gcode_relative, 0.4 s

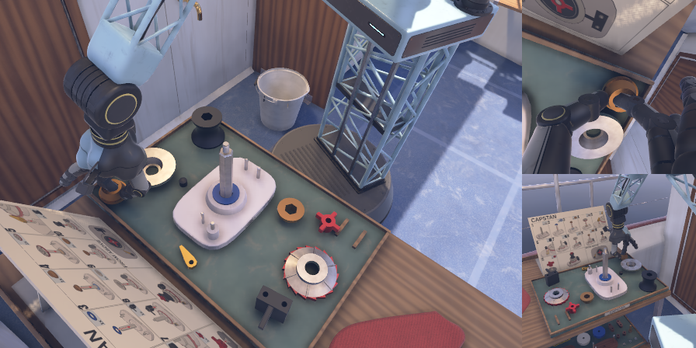R 832 199 51, 11 -12 -99, 67 -72 17, 3, tips 0 -12 174, 30 104 172, 0 14 177, -30 105 172. Camera 820 709 699, -34 -51 -79, -88 47 7

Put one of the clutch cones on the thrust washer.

G91 G1 X-13.7 Y51.9 Z32.7 A0.0 B0.0 C0.0 S0.0
M100 (thumb) 0.0 5.0 -3.0
M100 (index) 0.0 -4.2 2.2
M100 (middle) 0.0 -7.1 -5.0
M100 (ring) 0.0 -3.5 0.7
